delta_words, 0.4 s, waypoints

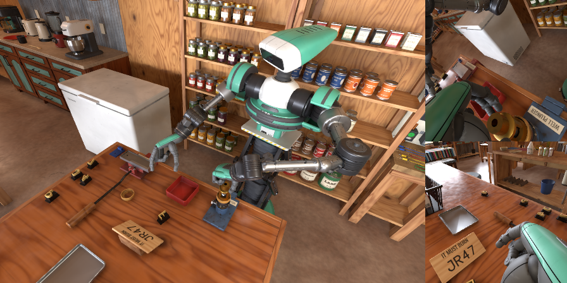R -150 582 556, 1 78 -63, -100 0 -3, 48, tips 15 4 125, 15 90 126, 6 43 74, -10 40 66, -21 39 60. L 85 623 518, -1 100 0, 61 0 -79, 40, tips 15 -19 124, 23 -74 125, 6 -74 125, -10 -40 66, -21 -39 59. Base. Camera 794, 4 62 78, 100 -6 0

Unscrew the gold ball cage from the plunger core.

R right 0 tipaway 0 open 1t500499500i500500500m500500500r500500501l500500501 L left 1 down 1 away 2 cw 53 close 1t500501500i501499500m500500500r500500500l500500500
